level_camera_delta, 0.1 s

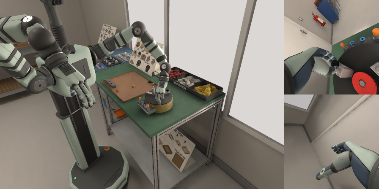R -215 304 474, 0 100 0, 81 0 -59, 81, tips 13 -10 103, 18 89 104, 3 89 105, -11 90 102. L 63 653 943, 0 100 0, 37 0 93, 16, tips 13 -24 104, 20 -53 105, 4 -53 105, -8 -34 49. Base. Camera 762, -4 54 84, 100 7 0

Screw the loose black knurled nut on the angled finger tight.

R500500500 L500501500500538500485t500481493i498510496m500510495r500499499 B500500500
